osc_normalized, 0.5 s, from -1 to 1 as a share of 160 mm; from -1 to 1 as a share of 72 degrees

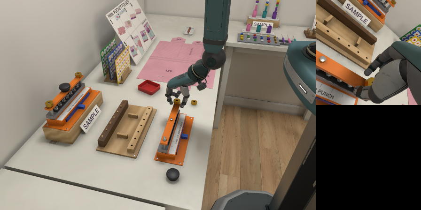R 457 -133 899, 0 0 -100, 94 -35 0, 15, tips 17 26 124, 15 69 125, 6 43 74. Base. Camera 469 656 1486, 6 -79 -60, -100 -8 0

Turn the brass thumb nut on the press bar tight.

[-0.018, -0.254, -0.005, -0.004, 0.000, -0.070, 0.67, -0.017, -0.020, 0.004, -0.002, -0.010, 0.000, 0.000, 0.000, 0.000, 0.003, 0.000, 0.000]
